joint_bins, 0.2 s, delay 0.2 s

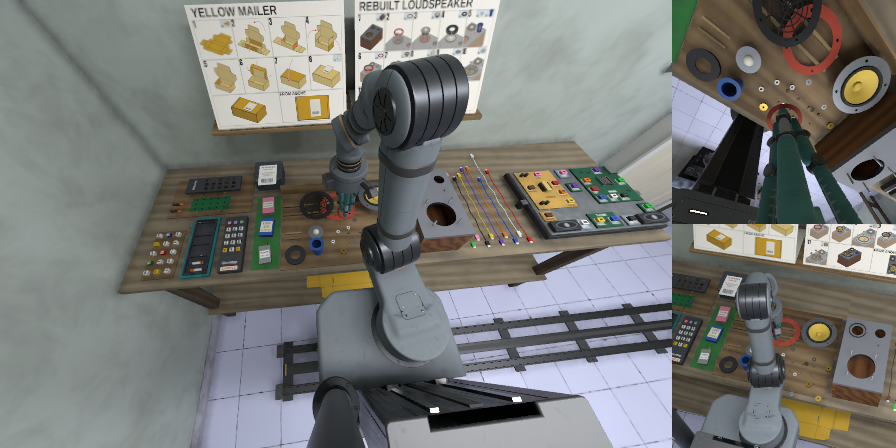R joints -9 -7 3 136 -12 48 -78, 434 87 1006, -1 0 -100, 99 -16 -1, 20. Torso joints 793. Base. Camera 8 162 1612, 52 -5 -85, -10 -100 0

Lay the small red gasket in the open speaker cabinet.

149 131 138 113 126 134 103 40 128 128 128 128
